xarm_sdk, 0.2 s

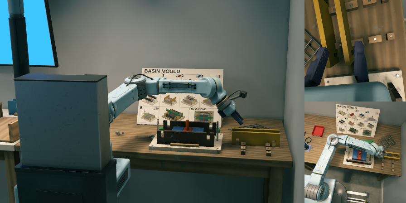R 432 -519 113, 0 -67 -75, -100 0 0, 46. Base. Camera -1351 -539 631, 95 21 -24, 21 -98 -2
arm.set_servo_cartesian([431.7, -519.4, 113.0, 179.8, -41.8, -89.9])
arm.set_gripper_position(546)
base.move(0.0, 0.0, 0.0)

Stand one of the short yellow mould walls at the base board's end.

arm.set_servo_cartesian([435.3, -528.8, 109.5, 179.9, -41.9, -89.8])
base.move(0.0, 0.2, 0.0)
